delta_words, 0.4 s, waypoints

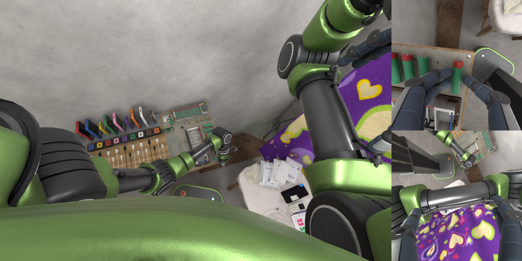R 243 192 139, 0 100 0, 17 0 99, 126, tips 0 -75 146, 12 74 147, -12 74 147. L 135 940 246, -3 99 11, 28 12 -95, 20, tips 0 19 145, 12 -18 146, -12 -18 147. Base. Head 10 66. Camera 1814, 0 91 41, 100 0 0

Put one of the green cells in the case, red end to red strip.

R right 0 tipaway 0 L down 2 tipaway 0 close 5t500496500i500503500m500504500 B500500500 E500500
